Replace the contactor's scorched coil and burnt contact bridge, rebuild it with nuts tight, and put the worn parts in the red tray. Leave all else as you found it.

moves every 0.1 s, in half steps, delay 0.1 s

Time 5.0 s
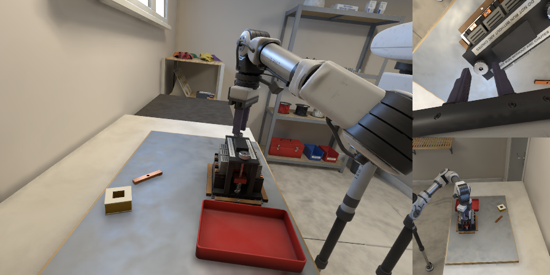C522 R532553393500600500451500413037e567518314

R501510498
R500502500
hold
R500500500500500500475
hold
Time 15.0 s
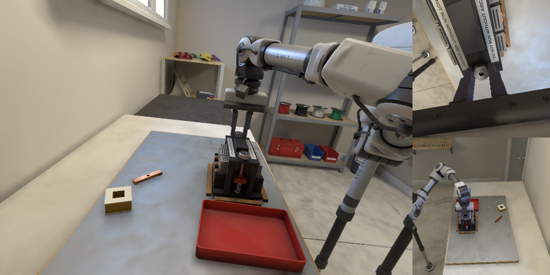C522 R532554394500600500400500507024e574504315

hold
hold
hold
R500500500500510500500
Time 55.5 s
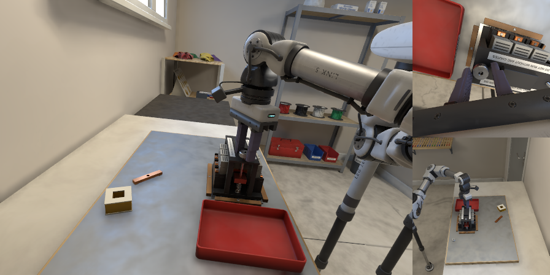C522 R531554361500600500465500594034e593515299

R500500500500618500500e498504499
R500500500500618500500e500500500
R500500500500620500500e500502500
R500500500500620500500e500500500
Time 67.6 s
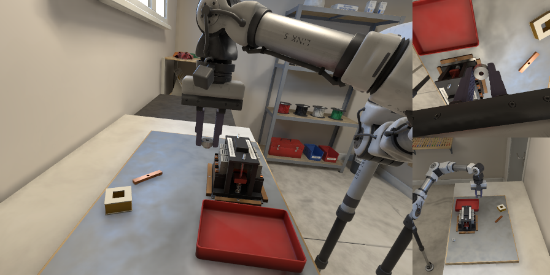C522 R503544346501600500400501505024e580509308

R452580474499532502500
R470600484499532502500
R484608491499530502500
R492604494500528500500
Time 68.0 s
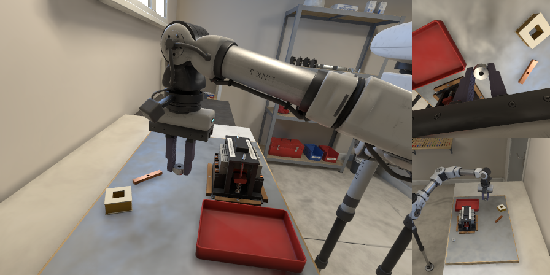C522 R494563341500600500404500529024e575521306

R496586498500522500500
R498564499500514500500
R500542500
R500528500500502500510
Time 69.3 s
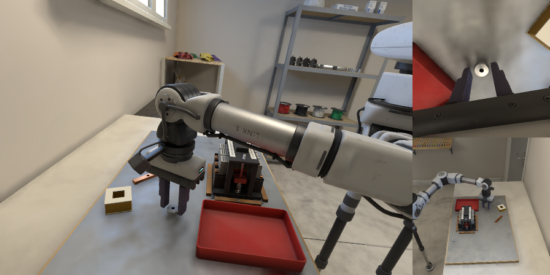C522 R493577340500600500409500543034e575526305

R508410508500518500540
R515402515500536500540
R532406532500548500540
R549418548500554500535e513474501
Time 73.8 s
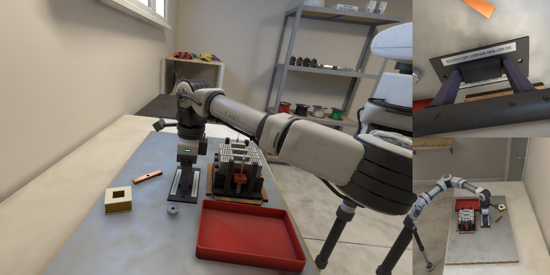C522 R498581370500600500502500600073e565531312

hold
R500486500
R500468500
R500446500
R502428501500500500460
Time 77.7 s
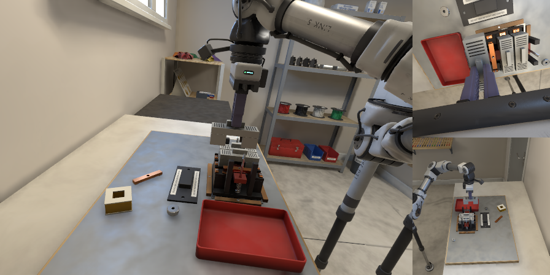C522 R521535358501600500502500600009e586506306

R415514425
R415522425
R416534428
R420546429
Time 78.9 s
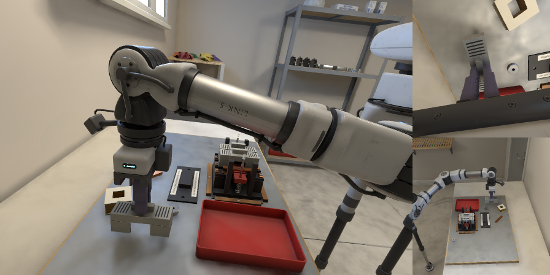C522 R482570324500600500502500600009e569527309

R501514498
hold
hold
R500500500
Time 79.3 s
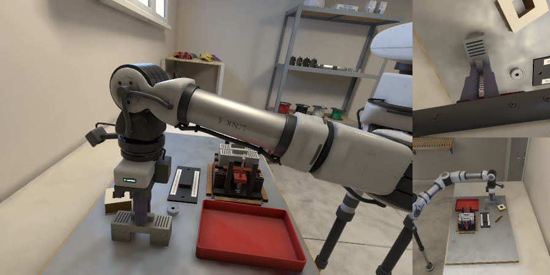C522 R482572324500600500502500600019e569527309

hold
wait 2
R500482500
R501462503500500500503
R511434514
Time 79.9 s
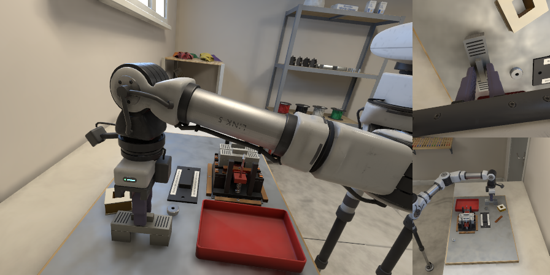C522 R482570324500600500502500600019e569525310

R525416527
R545420546
R561440564e531474485
R572462575
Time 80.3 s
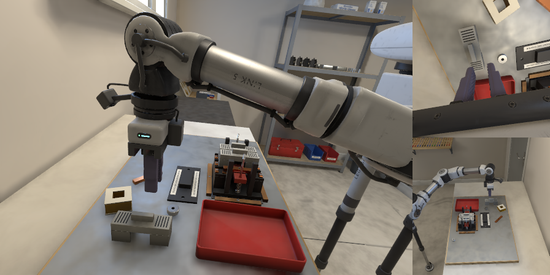C522 R489554331500600500502500600022e574518309

R576478580
R579490583
R578496585
R578502585
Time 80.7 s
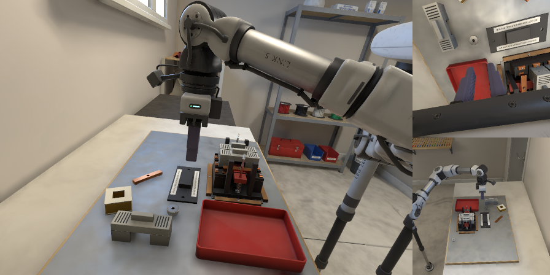C522 R503549346499600499502501600022e579515306

R579504583
R579506583
R577512582
R570522575
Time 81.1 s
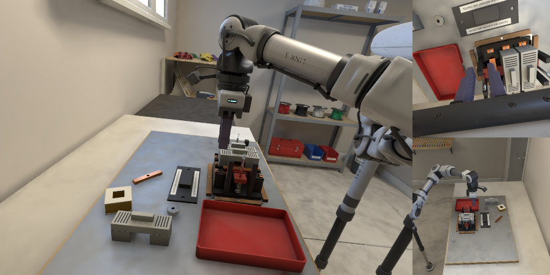C522 R520549364499600499502501600022e583513305

R558530561
R533534534
R511534514
R501528503
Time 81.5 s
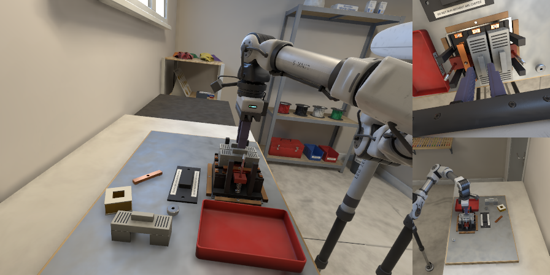C522 R532556377499600499502501600022e582513305

R500518500
R500510500
hold
hold
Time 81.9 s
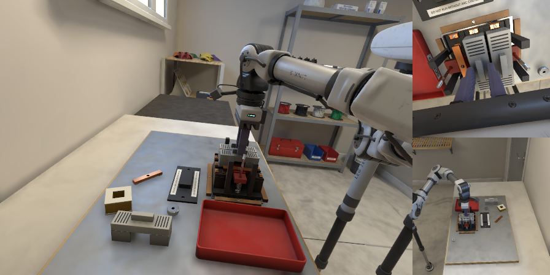C522 R532559377500600500502500600022e582514304

R500500500500500500478
hold
hold
hold
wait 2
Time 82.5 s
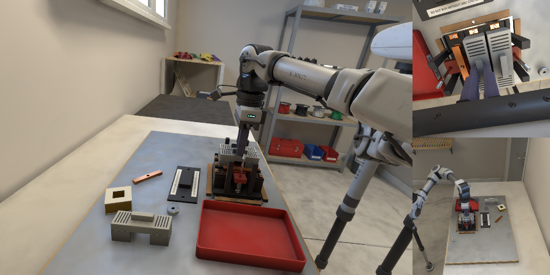C522 R532559377500600500502500600009e582514304

hold
hold
R500482500
R500464500e498490505
R500442500
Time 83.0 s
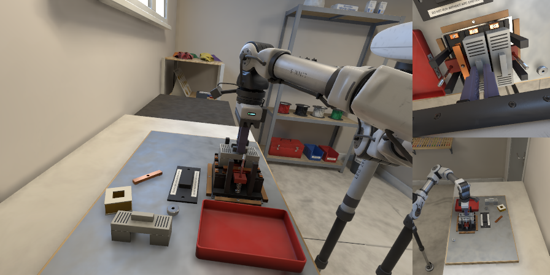C522 R532557377500600500502500600009e582513304

R498428504
R499424522
R499432546
R500460574
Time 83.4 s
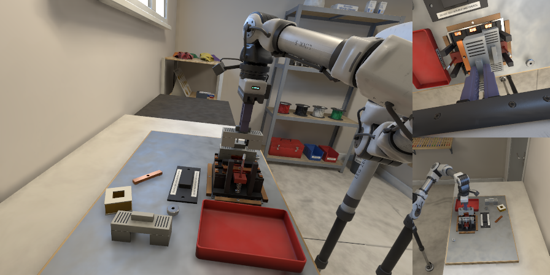C522 R531540382500600500502500600009e580505310

R499486596
R498504604e433492562
R500514605e423514565
R499528600e431512566
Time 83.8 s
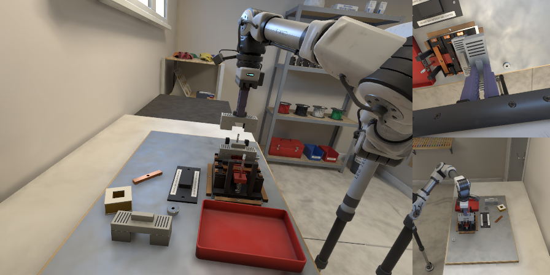C522 R531540404500600499502501600009e566502324

R499538596e443508564
R500554585e437536559
R498570574e441548550
R500586555e458542536
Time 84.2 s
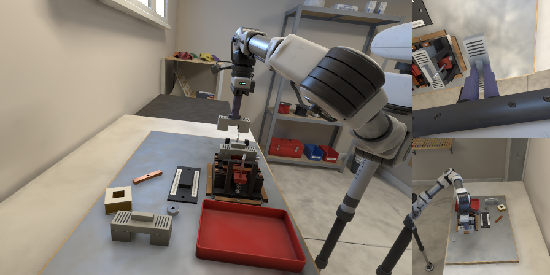C522 R531549421500600499502501600009e556505334

R501590538
R500578520
R499560506
R501540503
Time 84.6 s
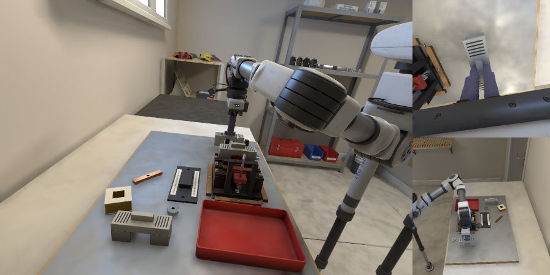C522 R531569428500600500502500600009e548515340

R500526500500500500510
R500514500
hold
hold
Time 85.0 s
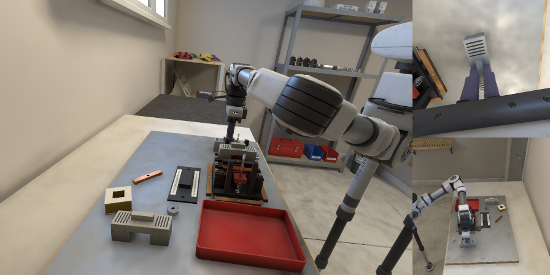C522 R531572428500600500502500600009e548516340

hold
hold
hold
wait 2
R500482500
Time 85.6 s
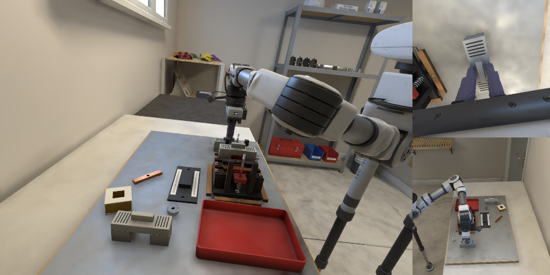C522 R531572428500600500502500600019e548516340

R501460498500500500503
R501428494
R500400485
R501392463
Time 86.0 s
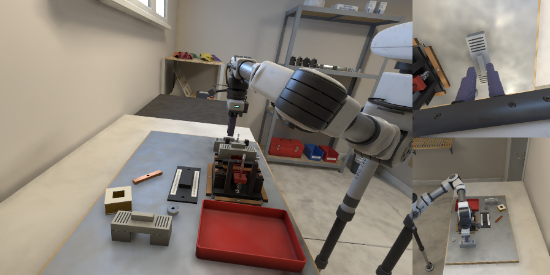C522 R531561427500600500502500600022e550510340

R501400439e537472462
R500422415e543488442
R501446398e551500429
R502470387e554514421
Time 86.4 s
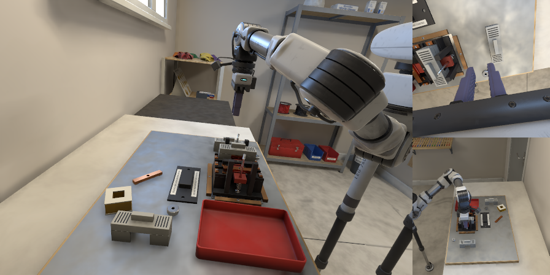C522 R531541412500600500502500600022e560506328

R502494387
R502528402
R502558426e556518442
R501578459e541512461
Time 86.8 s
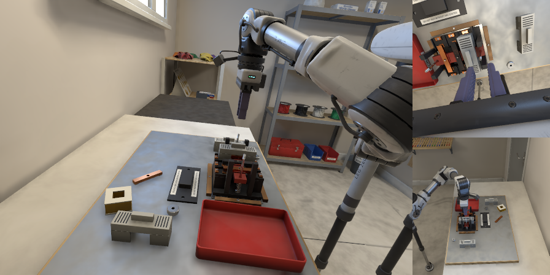C522 R532543390500600500502500600022e572512312

R500582485
R498564499
R499538502500500500478
R502518501
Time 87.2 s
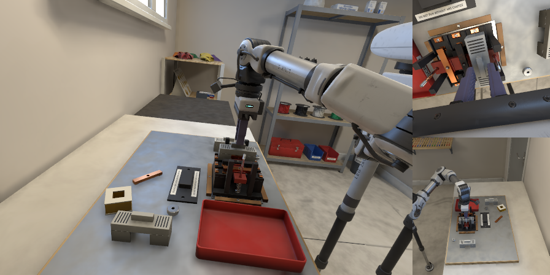C522 R531558387500600500502500600022e574516309

hold
hold
hold
hold
hold
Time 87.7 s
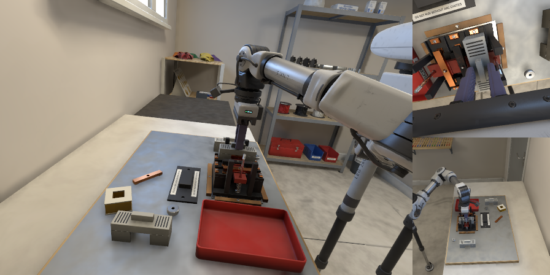C522 R532559387500600500502500600022e574516309

hold
hold
hold
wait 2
R500466500
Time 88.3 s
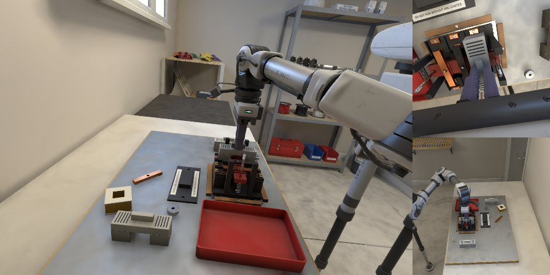C522 R532559387500600500502500600009e574516309

R499432502
R501406507
R500400515
R498424539
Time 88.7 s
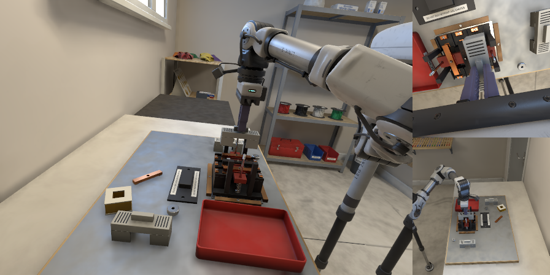C522 R532541388500600500502500600009e574507313

R498460565
R496502583
R495538590e447498555
R496568577
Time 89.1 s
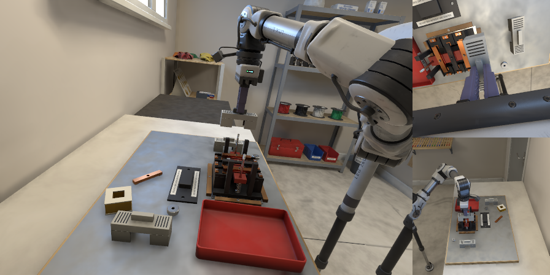C522 R531538402500600499502501600009e568502322

R498590558
R498600539
R499602522
R500588511
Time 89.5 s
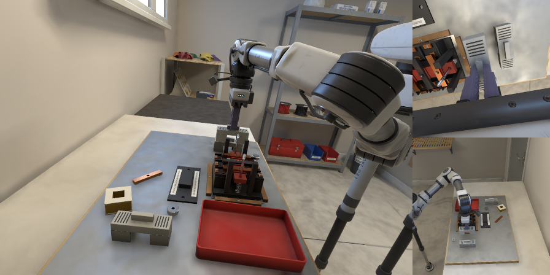C522 R530558414500600499502501600009e559507329

R500568504
R502544501
R500528500500500500510
R500512500
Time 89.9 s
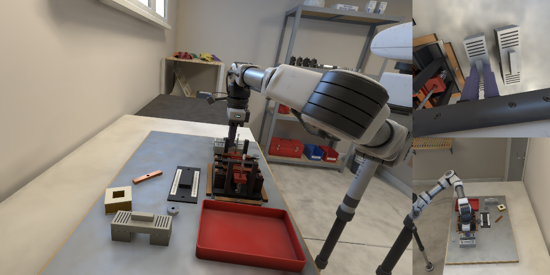C522 R530572415500600500502500600009e556513329

hold
hold
hold
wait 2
R500484500
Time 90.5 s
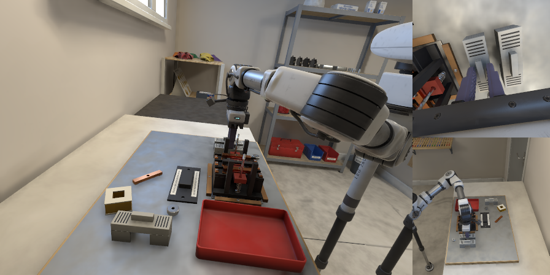C522 R530572415500600500502500600019e556513329

R500462500500504500540
R501430494500530500540
R500408485500560500540e508494492
R500412461500580500540
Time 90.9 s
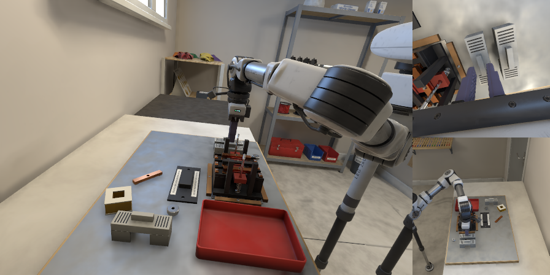C522 R530564414500600500511500599019e557510329

R500430435500590500540
R500462410500596500540e544518441
R502494396498600499540e556526428
R504516392498598499532e572516427
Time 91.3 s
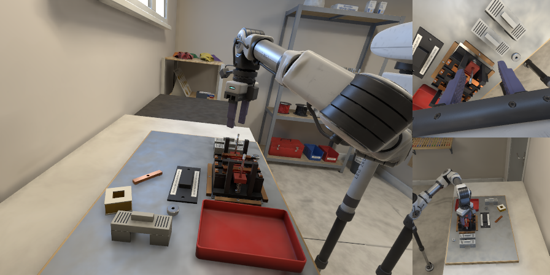C522 R531549401499600500569500572063e563513320

R503528399499592497500e578508432
R502536422498572499500e568500451
R502542451500552500500e544506469
R500536476500534500500e519516482
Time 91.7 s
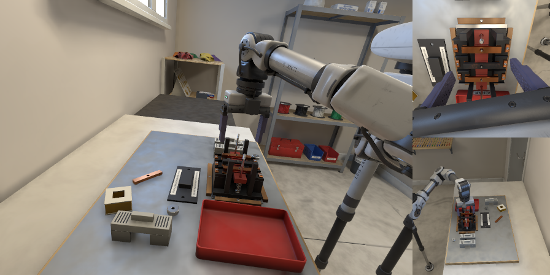C522 R531556379500600500599500511095e580517305

R500526491500520500500e501520494
hold
R500504500
hold
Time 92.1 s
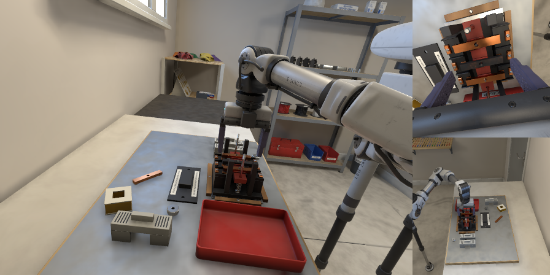C522 R531560377500600500600500498095e580519304

hold
R500512500
R500524500
R500530500
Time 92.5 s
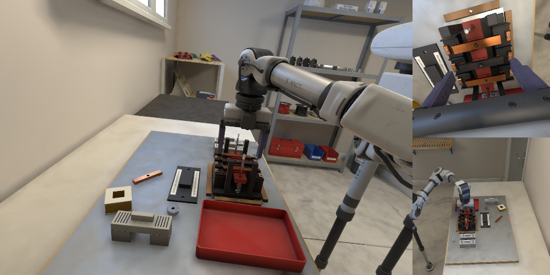C522 R531562377500600500600500498095e580520304

R500528500
R500522500
R500516500
R500510500
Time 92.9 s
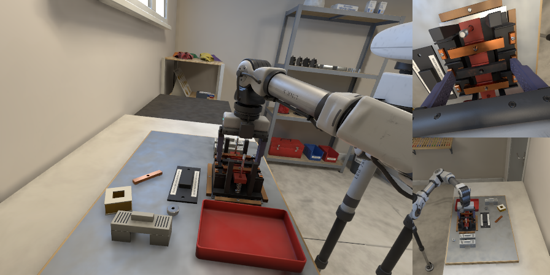C522 R531567377500600500600500498095e580523303

hold
hold
R500498500500500500476
hold
R500500500
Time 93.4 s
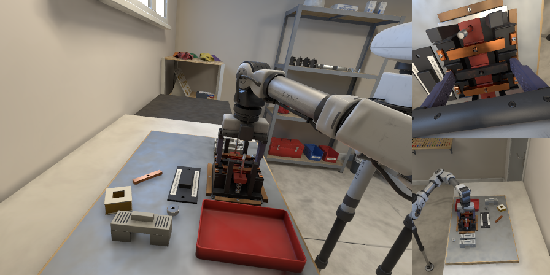C522 R531568377500600500600500498095e580523303

hold
hold
hold
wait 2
R500484500
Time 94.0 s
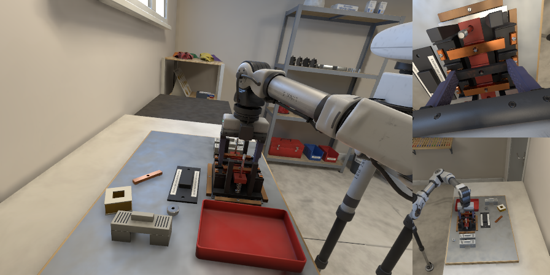C522 R531568377500600500600500499084e580523303

R500464500
R500440500
R499424497
R502422475
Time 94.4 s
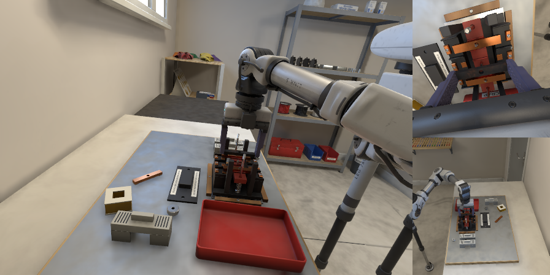C522 R531559377500600500600500498084e580520304

R508432447500502500500e546462490
R511460415e576472472
R513490396498502499500e586494464
R514516390498504499500e592500466
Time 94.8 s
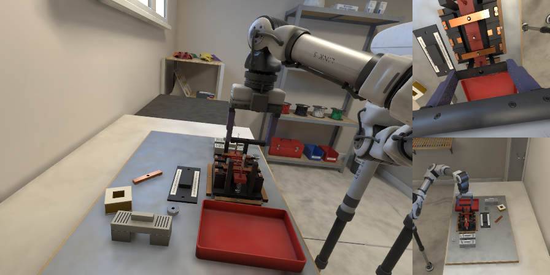C522 R534547360500600500600500497084e594513299

R514536395e587516466
R512560409500502500500e569532472
R510580428500502500500e561522481
R507580455e542516488
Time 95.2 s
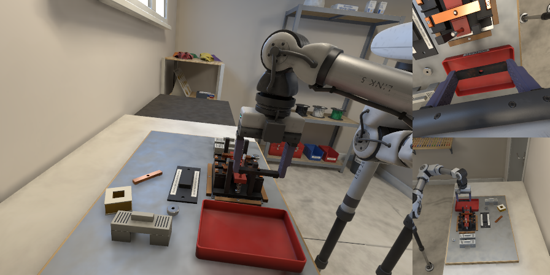C522 R536557342500600500600500495084e607517294

R503566477500502500500e519522491
R501548492
R499530497
R500512500
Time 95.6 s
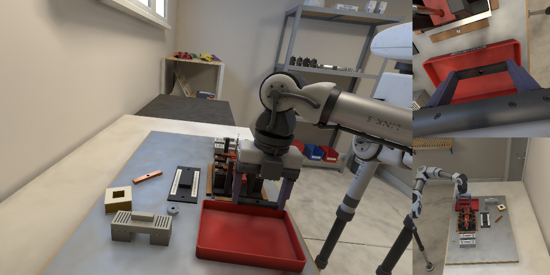C522 R537571337500600500600500494084e613522291

hold
R500500500
hold
R500502500
R497510501
R496524500
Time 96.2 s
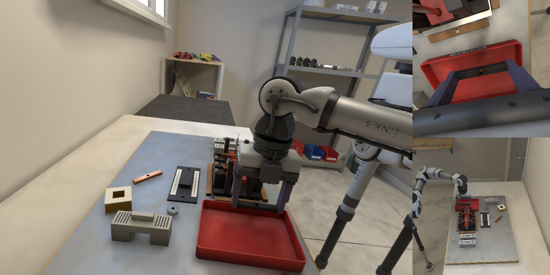C522 R537571337500600500600500494084e613522291

R496536500
R500540500
R500534500
R500524500499500502510
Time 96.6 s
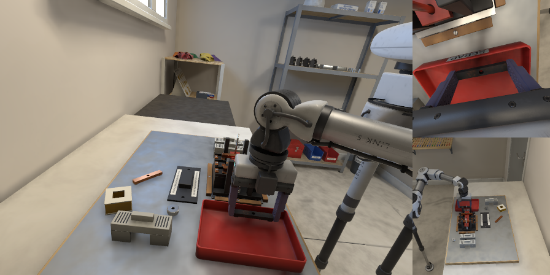C522 R536579338500600500600500494084e613526291

R500512500
hold
hold
hold
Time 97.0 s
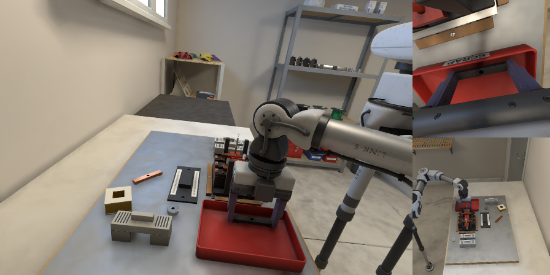C522 R536582338500600500600500494090e613527290

hold
hold
hold
R500470500
R499438502500500500460
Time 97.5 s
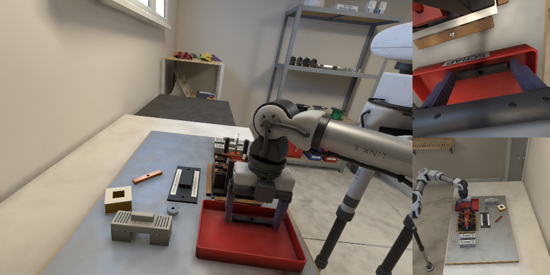C522 R536579338500600500600500494094e613526291

R499412508500498500460
R498398519501498498460
R495402541
R493416565500498500500
